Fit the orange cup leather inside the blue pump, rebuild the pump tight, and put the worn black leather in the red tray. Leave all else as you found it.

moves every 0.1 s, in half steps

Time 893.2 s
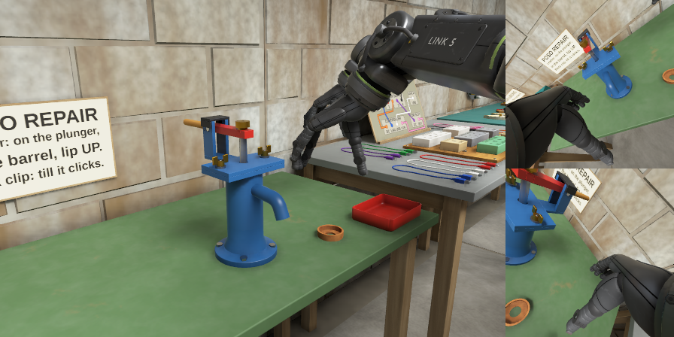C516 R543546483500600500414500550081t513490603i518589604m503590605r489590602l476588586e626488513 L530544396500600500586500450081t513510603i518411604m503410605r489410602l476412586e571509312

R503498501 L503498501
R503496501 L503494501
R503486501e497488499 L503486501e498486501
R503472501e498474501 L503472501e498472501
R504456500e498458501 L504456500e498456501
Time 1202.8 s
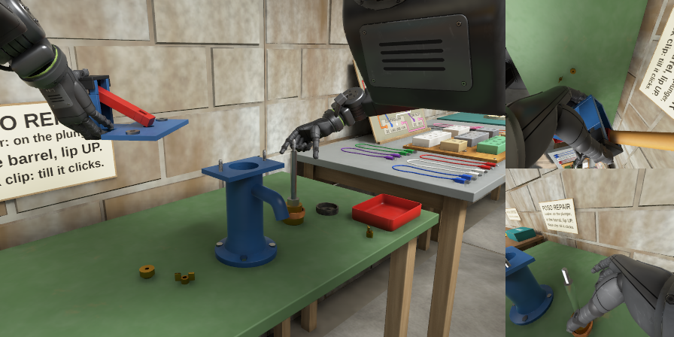C516 R528562493461571441416500555060t512490604i513588604m505537567r492533555l482533550e622513461 L430519415514507599491401508081t513510603i519405602m504406605r491404600l476418589e448477304

hold
hold
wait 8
R498498484t500503501i500491502
R490498471t500509502i500485502
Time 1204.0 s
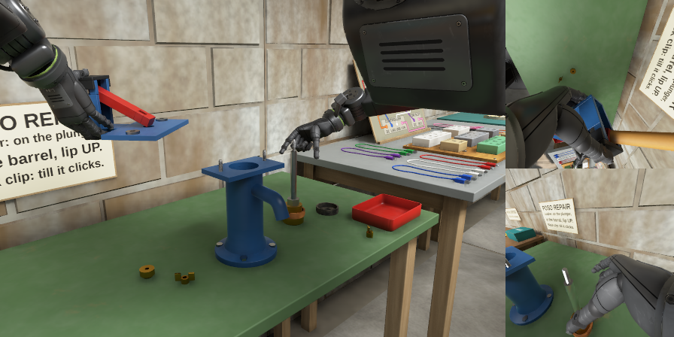C516 R528562492461571441416500555060t512490603i513586604m505537563r492533555l482533550e622513461 L430519415514507599491401508081t513510603i519405602m504406605r491404600l476418589e448477304

R487498464t500511501i500483501
R487498464t500512500i500488500
R492496475t500510500i500489500
Rt500511500i500489500
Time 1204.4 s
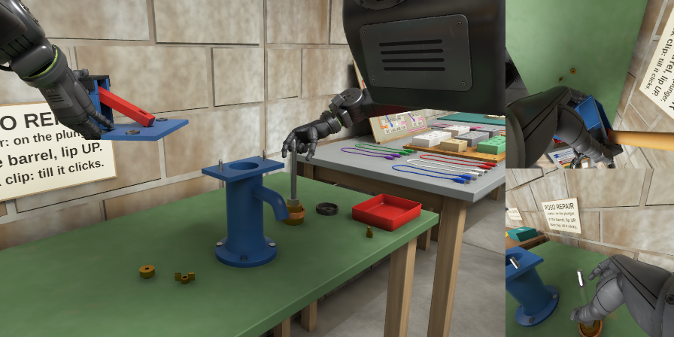C516 R525562487462571441417500555036t513504605i513568605m505537563r492533555l482533550e623514461 L430519415514507599491401508081t513510603i519405602m504406605r491404600l476418589e448477304

R502498495t500512500i500495500
Rt500510500i500496500
Rt500502500i500495500
Rt500503500
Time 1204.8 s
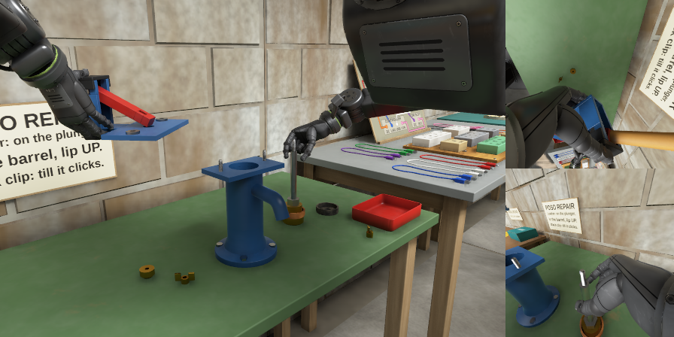C516 R525562486461571441416500555021t513515605i513560605m505537563r492533555l482533550e623514461 L430519415514507599491401508081t513510603i519405602m504406605r491404600l476418589e448477304

Rt500504500i500495500
Rt500505500i500495500
Rt500505500i500495500
Rt500506500i500494500
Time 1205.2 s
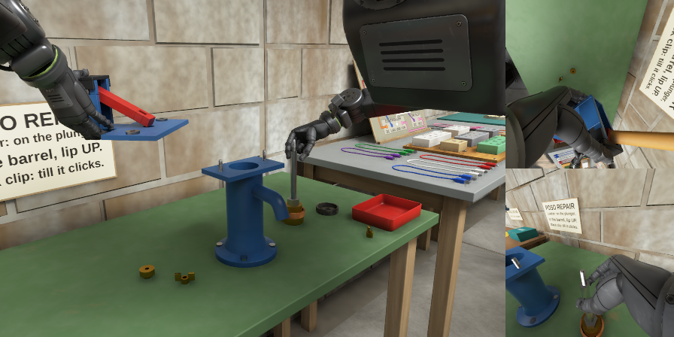C516 R525562486461571441416500555014t513519605i513554606m505537563r492533555l482533550e623514461 L430519415514507599491401508081t513510603i519405602m504406605r491404600l476418589e448477304

Rt500506500i500494500
Rt500506500i500499500
Rt500506499
Rt500506499
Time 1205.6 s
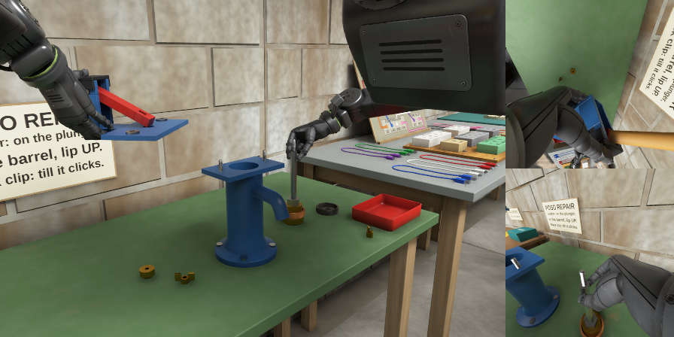C516 R525562486461571441416500555006t513526605i513553606m505537563r492533555l482533550e623514461 L430519415514507599491401508081t513510603i519405602m504406605r491404600l476418589e448477304

Rt500502499i501496499
Rt501514495i503481493m500500498r500500499l500500499
Rt503527487i506469484m500500497r500500497l501500498
Rt505536480i508463476
Ri508464477m500500497l501500498
Rr500500498l501500498
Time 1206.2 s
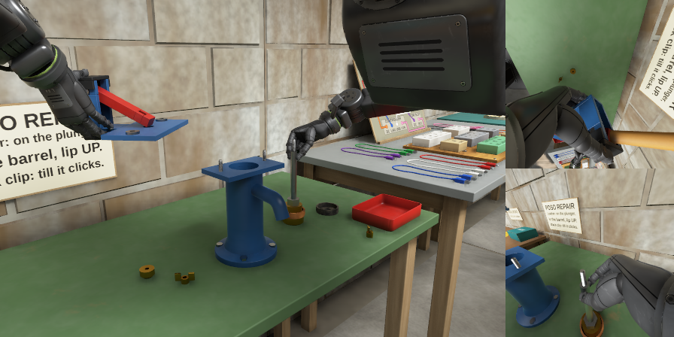C516 R525562486461571441417500555003t513529604i513550605m505537559r492533553l483533548e623514461 L430519415514507599491401508081t513510603i519405602m504406605r491404600l476418589e448477304

Rm500500497r500500498
Rr500500498l500500498
hold
Rm500500498r500500498l500500498
hold
hold
Rm500500498r500501499l500501499
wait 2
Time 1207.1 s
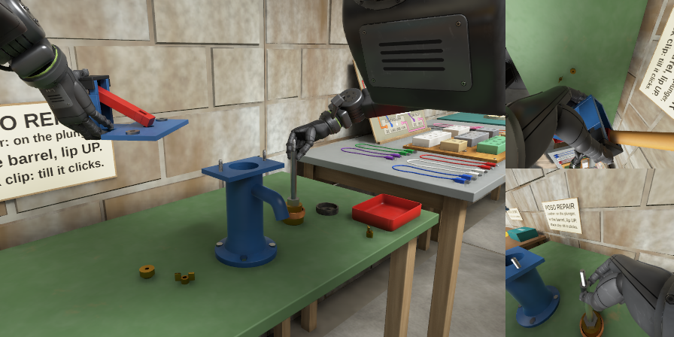C516 R525562486461571441417500555003t513529604i513550605m505537554r492534549l482534544e623514461 L430519415514507599491401508081t513510603i519405602m504406605r491404600l476418589e448477304

R506490498m500501498r500501499l500501499
R506484498
R506476498
R504464498
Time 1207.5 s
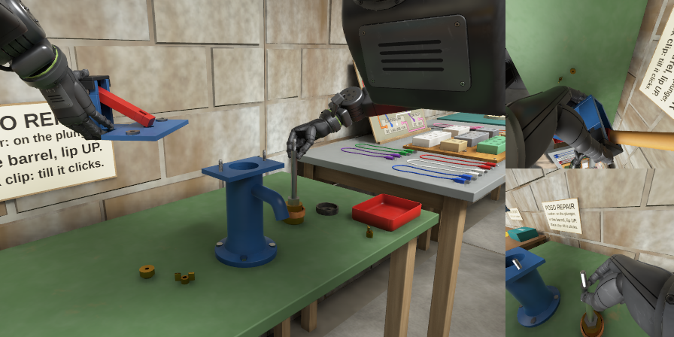C516 R525561486462571441417501555003t510529604i513550605m506538552r492535548l482535543e624513461 L430520415514507599491401508081t513510603i519405602m504406605r491404600l476418589e448477304

R504448498r499501499l500501500e507474512
R506430500e510468513
R506414500e512462514
R506402500t511534481r500501500e512460514
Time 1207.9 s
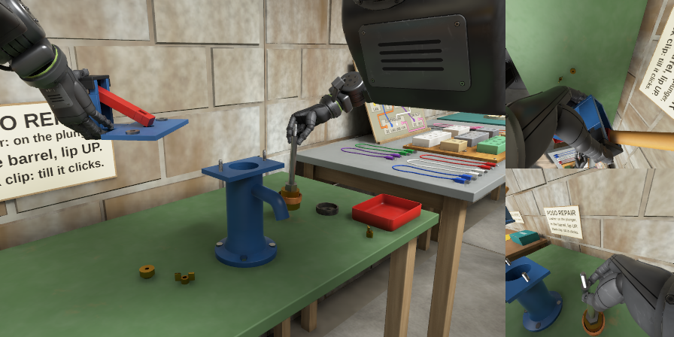C516 R525550486462571441417501555003t508530603i513551605m506538552r491536547l481535543e626508463 L430519415514507599491401508081t513510603i519405602m504406605r491404600l476418589e448477304

R504392498e511456515
R504384498e509454516
R501378493e508454514
R500376489e504450516
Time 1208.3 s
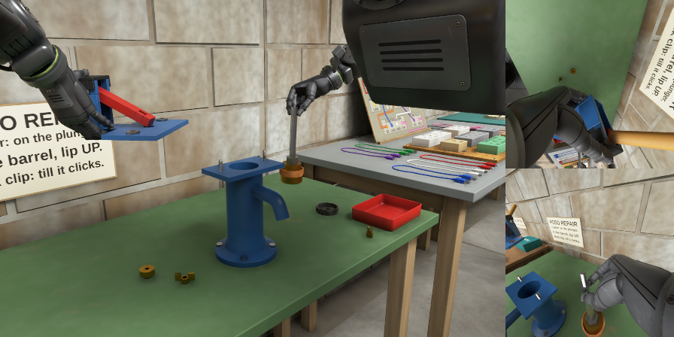C516 R525534486462571441417501555003t510529604i513551605m506538552r491536547l481535543e629501465 L430519415514507599491401508081t513510603i519405602m504406605r491404600l476418589e448477304

R495378483e497456514
R488384477e493458514
R481394465e488462513
R473404455t511534480i509464477e480464515
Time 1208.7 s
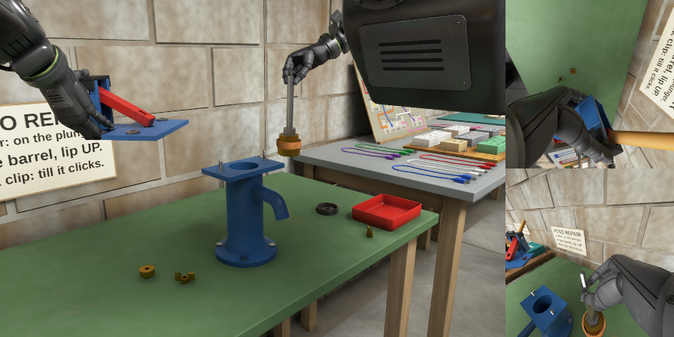C516 R521513482462571441417501555003t510529604i513551605m506538552r491536547l481535543e628493467 L430519415514507599491401508081t513510603i519405602m504406605r491404600l476418589e448477304

R463418442e471474514
R455434432e467478514
R448448422e454484515
R444460417e450486514
